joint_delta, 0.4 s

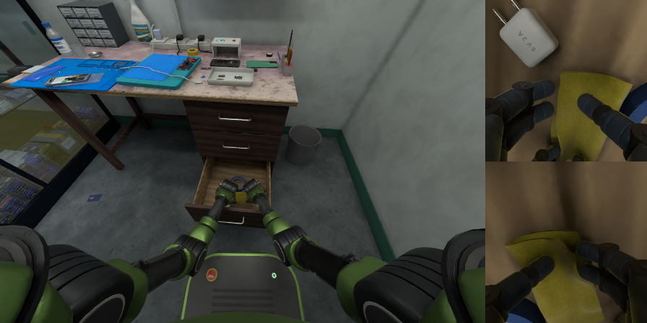R joints -22 18 54 -24 -43 -133, 569 -41 28, -7 7 -99, -98 18 8, 20, tips 0 -19 145, 12 18 146, -12 18 146. L joints -19 13 65 -14 -44 -149, 556 64 43, -8 -7 -99, 99 6 -8, 21, tips 0 19 146, 12 -19 146, -12 -18 146. Torso joints 107. Base. Head 1 52. Camera 108 1 995, 62 1 -79, 1 -100 0

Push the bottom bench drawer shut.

R497481556513465483501t500500500i500501500m500500500 L500471689527342457499t500501500i500501500m500499500 B500500500 E500500
